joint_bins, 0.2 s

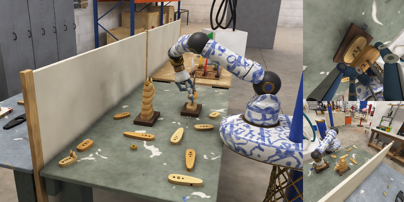R joints -3 60 -59 83 34 77 121, 435 -284 97, -35 -2 -94, -94 -2 35, 92, tips 0 27 99, 61 31 151, -60 30 150. Torso joints 575. Base. Camera 208 1256 627, 26 -90 -35, -96 -29 3

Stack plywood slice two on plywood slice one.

131 137 135 130 134 118 128 139 128 128 128 128 128 128 128 128 128 128 128 128 128
